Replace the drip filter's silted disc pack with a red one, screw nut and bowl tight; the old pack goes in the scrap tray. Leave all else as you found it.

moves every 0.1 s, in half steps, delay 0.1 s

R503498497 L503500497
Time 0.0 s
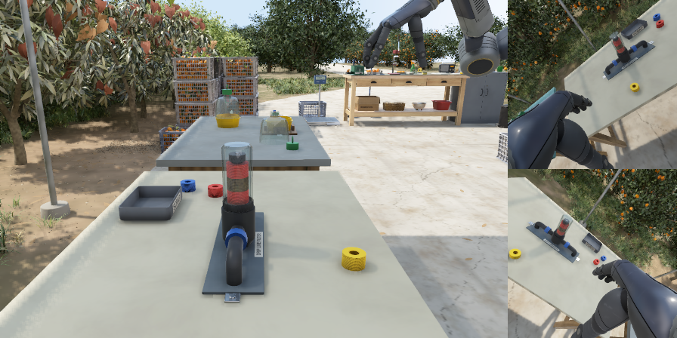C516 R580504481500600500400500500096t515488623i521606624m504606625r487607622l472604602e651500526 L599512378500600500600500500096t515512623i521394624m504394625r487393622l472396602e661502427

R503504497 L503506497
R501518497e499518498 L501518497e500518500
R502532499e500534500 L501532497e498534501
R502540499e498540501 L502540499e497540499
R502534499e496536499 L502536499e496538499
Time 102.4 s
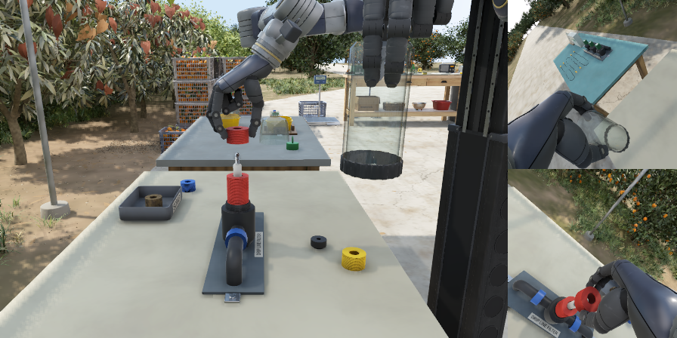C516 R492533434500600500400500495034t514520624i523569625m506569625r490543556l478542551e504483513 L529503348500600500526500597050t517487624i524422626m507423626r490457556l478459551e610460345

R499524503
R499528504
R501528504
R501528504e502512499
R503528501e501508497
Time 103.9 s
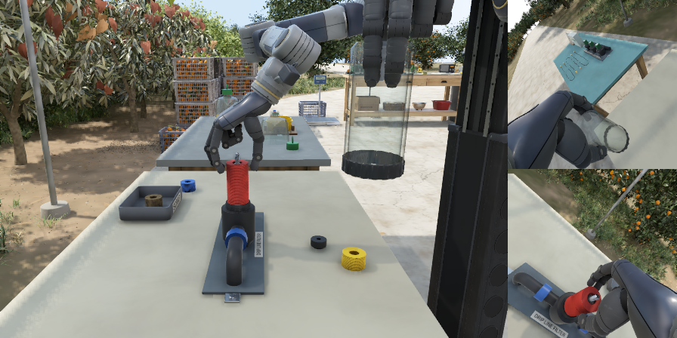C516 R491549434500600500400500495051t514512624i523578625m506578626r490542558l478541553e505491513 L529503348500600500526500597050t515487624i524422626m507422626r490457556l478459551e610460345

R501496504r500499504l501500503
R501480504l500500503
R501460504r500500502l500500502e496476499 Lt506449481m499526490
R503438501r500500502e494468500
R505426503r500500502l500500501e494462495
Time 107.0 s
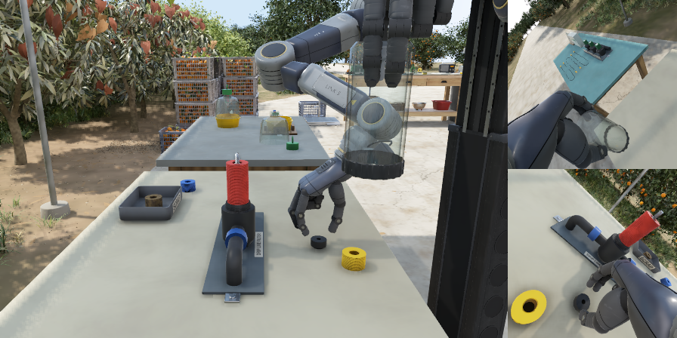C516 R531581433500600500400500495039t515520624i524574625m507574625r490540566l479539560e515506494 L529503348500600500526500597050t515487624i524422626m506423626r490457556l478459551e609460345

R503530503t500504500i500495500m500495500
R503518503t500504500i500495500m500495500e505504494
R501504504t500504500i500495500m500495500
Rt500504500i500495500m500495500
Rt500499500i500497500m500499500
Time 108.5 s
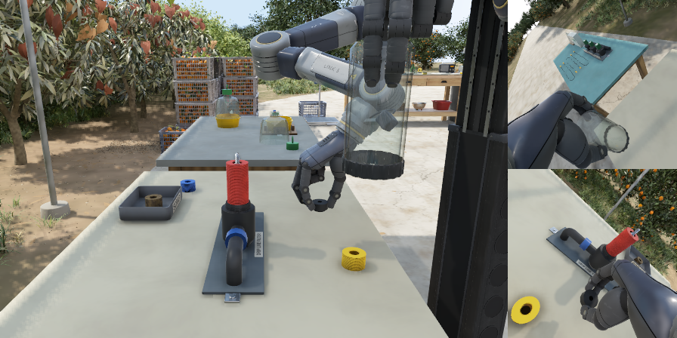C516 R531565433500600500400500493022t516527624i523564625m506565625r491540559l479540554e512499494 L529503348500600500526500597050t515487624i524422626m506423626r490457556l478459551e609460345

R486408502500470500500e474438531
R480402504500458500500r499501498l500501498e473430548
R474408504500446500500e474430571
R468422504500434500500e478436597
R463442503500426500500r500502499e487450611
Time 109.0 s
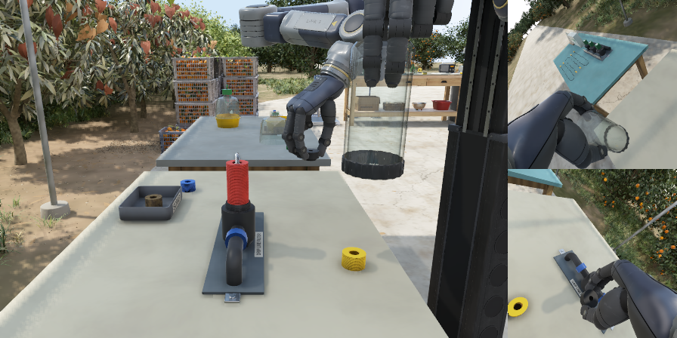C516 R526540433500600500411500455022t516527624i523564625m506565625r490541556l478542551e505482506 L529503348500600500526500597050t515487624i524422626m506423626r490457556l478459551e609460345

R461460504500424500500e498464608 Le498500501
R464472505500426500500e507476594 Le496502501
R466480504499428498500e509476575 Le498502501
R467484502497432499500e511474555
R467488502498436501500e508494539
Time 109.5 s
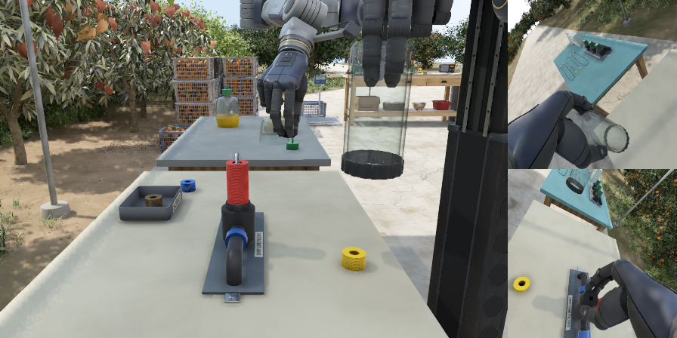C516 R515531434501600501461501408022t516527624i523564625m506565625r490543556l478542551e504471532 L529503348500600500526500597050t515487624i524422626m506423626r490457556l478459551e610460345

R467490502498438501500
R469492501498436501500
R468494504500432500500
R468498504500428500500
R466498504500426500500
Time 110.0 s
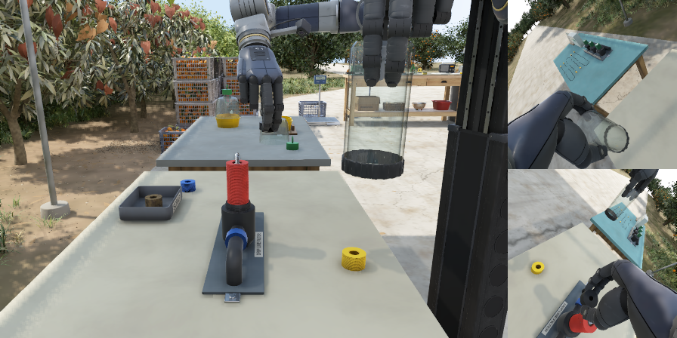C516 R505529434500600500521500402022t516527624i523564625m506565625r490543556l478542551e505477536 L529503348500600500526500597050t515487624i524422626m506423626r490457556l478459551e610460345

R465498503500422500500
R465498503498420501500
R465498503498426501500t500521494e496490413
R468498504501434502500
R474498504501446502500
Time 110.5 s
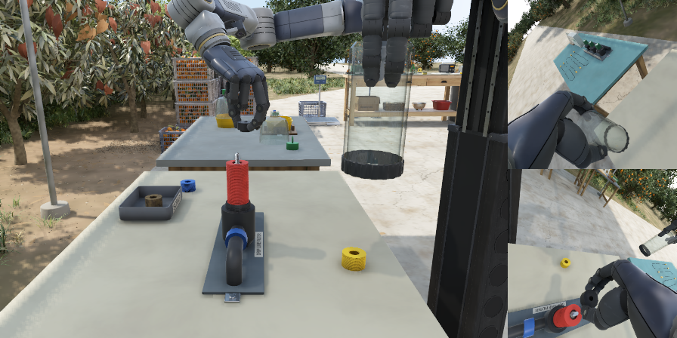C516 R495528434501600500580499440022t515527624i523564625m506565625r490543556l478542551e504483518 L529503348500600500526500597050t515487624i524422626m506423626r490457556l478459551e610460345

R483500505501462502500
R491498505501478502500
R497498505
hold
hold
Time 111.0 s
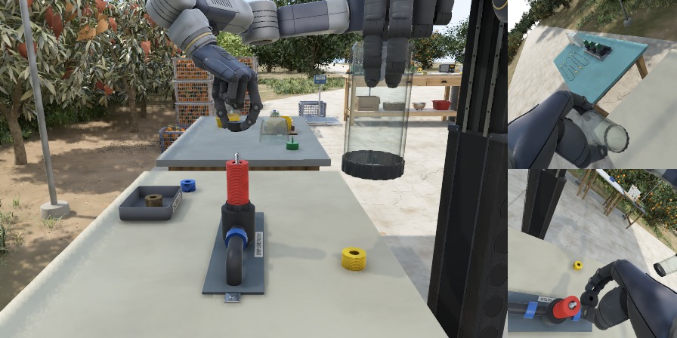C516 R492528434500600500593500462022t515527624i523564625m506565625r490543556l478542551e505481505 L529503348500600500526500597050t515487624i524422626m506423626r490457556l478459551e610460345

hold
R503514503
R504530505
R502538506
R502540506
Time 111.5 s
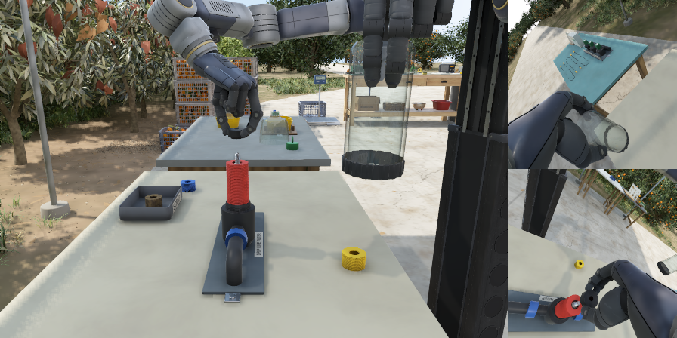C516 R492533434500600500593500462022t515527624i523564625m506565625r490543556l478542551e505483506 L529503348500600500526500597050t515487624i524422626m506423626r490457556l478459551e610460345

R501530504e503508495
R501518504
R503512501
R503512503
hold
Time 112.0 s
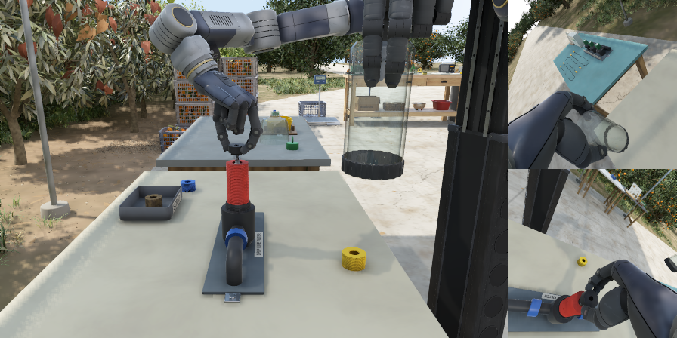C516 R492540434500600500593500462022t515527624i523564625m506566625r490543556l478542551e505486505 L529503348500600500526500597050t515487624i524422626m506423626r490457556l478459551e610460345

hold
hold
R503504503
R503510503
R501510504
R501506502
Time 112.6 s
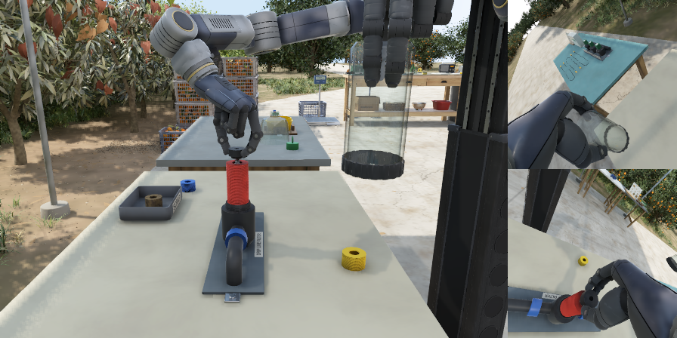C516 R492542434500600500593500462022t515527624i523564625m506566625r490543556l478542551e506487505 L529503348500600500526500597050t515487624i524422626m506423626r490457556l478459551e610460345

R501502502500514500500
R501502504500532500500
R501502504499562503500t502521494i499489497e494514573
R501502502501590502500
R503502501500600500500e505510601
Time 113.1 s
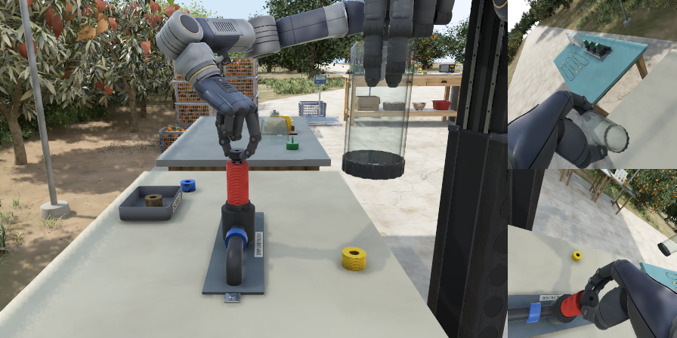C516 R492542434500600501580501440022t514527624i524564625m506566625r490543556l478542551e505489514 L529503348500600500526500597050t515487624i524422626m506423626r490457556l478459551e610460345

R503502501498600501500
R503502501498592501500e507484569
R501502502497582499500
R503502501497576499500t504521493
R503502501500572500500
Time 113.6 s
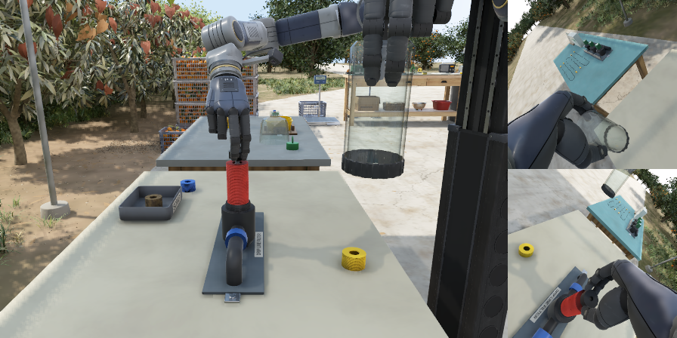C516 R492542434500600501512501401022t514527624i524563625m506566625r490543556l478542551e506487535 L529503348500600500526500597050t515487624i524422626m506423626r490457556l478459551e610460345

R503502501500570500500
R503502501500570500500
R503502501500574500500
R503502501500578500500
R503502501500586500500
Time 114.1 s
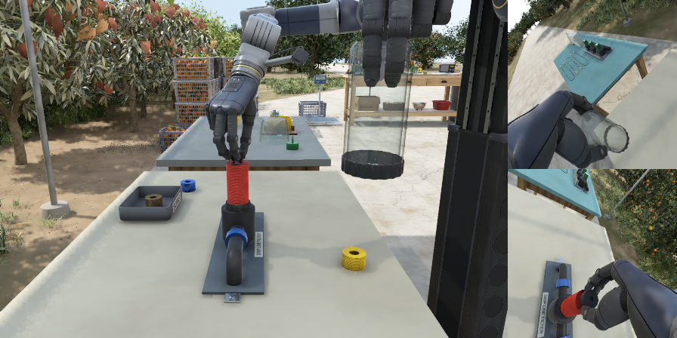C516 R492542434500600500447500415022t515527624i524563625m506565625r490543556l478542551e505480534 L529503348500600500526500597050t515487624i524422626m506423626r490457556l478459551e610460345

R502502499500596500500e493514418
R502502499501602502500
R502502499501602502500e505516396
R500502500500602500500
R500500500500602500500e519518402
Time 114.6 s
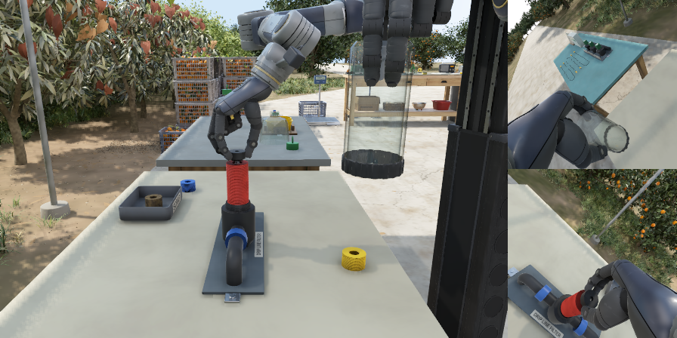C516 R492543434500600500400500495022t514527624i524563625m506565625r490543556l478542551e504484512 L529503348500600500526500597050t515487624i524422626m506423626r490457556l478459551e609460345

R500502500502602499500e525512406
R501502502502602499500t505522493i498491497e525482412
R501502502500602500500e525458414
R501502502500602500500t505520494i498492497m500490496e529458426
R501500502500584500500t502509498i499496499m500495499
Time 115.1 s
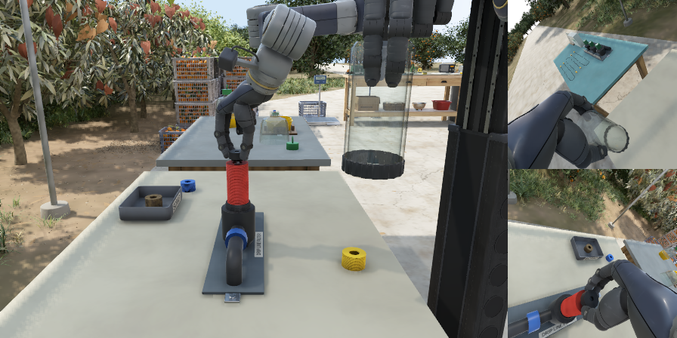C516 R492543434500600500439500579022t514527624i524563625m506565625r490543556l478542551e510482489 L529503348500600500526500597050t515487624i524422626m506423626r490457556l478459551e609460345

R501500502500554500500t499499500i500499500m499500500e520500462
R501500502498526501500t499498500i500501500m500501500
Rt500497500i500502500m500502500
R503500501500490500500t501496500i500504500m500503500
R503500501500474500500t501495500i500508500m500506499r500499502l500499501
